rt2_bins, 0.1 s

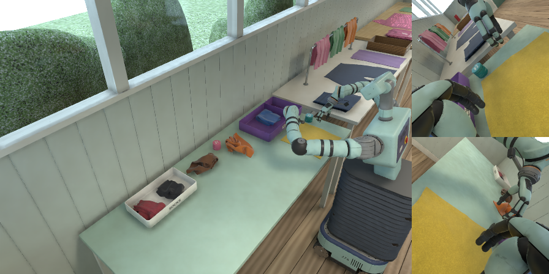R 436 -118 134, 3 6 -100, 41 91 7, 50, tips 13 8 104, 18 70 105, 3 71 105. L 542 65 132, 1 -7 -100, -17 98 -7, 50, tips 12 -8 104, 18 -70 105, 3 -71 105. Base. Camera -105 1631 1267, 54 -59 -59, -76 -65 -5

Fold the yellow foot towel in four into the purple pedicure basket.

0 120 133 124 128 127 137 97 128 128 128 128 128 128 128 128 128 131 118 125 129 128 122 97 128 128 128 128 128 128 128 128 128 128 128 128
